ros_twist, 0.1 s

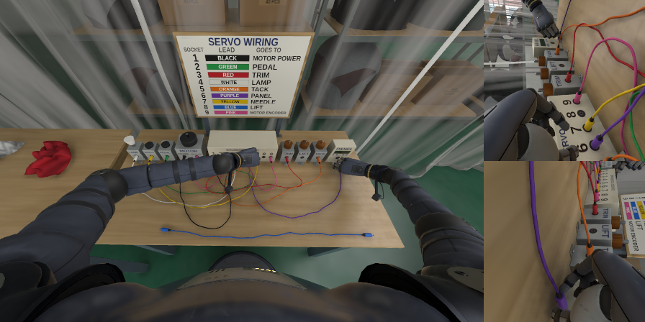R 579 -494 12, 71 -5 -70, 13 99 5, 10, tips 13 29 124, 15 63 125, 6 44 74, -10 40 66, -21 39 60. L 557 -36 108, 70 -2 -71, -3 100 -5, 12, tips 15 -28 124, 16 -66 126, 6 -44 74, -10 -40 66, -21 -39 59. Base. Head 0 54. Camera 122 0 698, 58 0 -81, 0 -100 0

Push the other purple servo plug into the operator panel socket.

right_twist: {linear: {x: 0.000, y: 0.000, z: 0.007}, angular: {x: 0.00, y: 0.00, z: 0.00}}
right_gripper: {position: 0.004}
right_thumb: {thumb_x: 0.000, thumb_y: 0.009, thumb_z: 0.001}
right_index: {index_x: 0.012, index_y: -0.027, index_z: 0.001}
right_middle: {middle_x: 0.000, middle_y: 0.000, middle_z: 0.000}
right_ring: {ring_x: 0.000, ring_y: 0.000, ring_z: 0.000}
right_little: {little_x: 0.000, little_y: 0.000, little_z: 0.000}
left_twist: {linear: {x: 0.000, y: 0.000, z: 0.000}, angular: {x: 0.00, y: 0.00, z: 0.00}}
left_gripper: {position: 0.012}
left_thumb: {thumb_x: 0.000, thumb_y: 0.000, thumb_z: 0.000}
left_index: {index_x: 0.000, index_y: 0.000, index_z: 0.000}
left_middle: {middle_x: 0.000, middle_y: 0.000, middle_z: 0.000}
left_ring: {ring_x: 0.000, ring_y: 0.000, ring_z: 0.000}
left_little: {little_x: 0.000, little_y: 0.000, little_z: 0.000}
cmd_vel: {linear: {x: 0.000, y: 0.000}, angular: {z: 0.00}}
head: {pan: 0.00, tilt: 0.00}
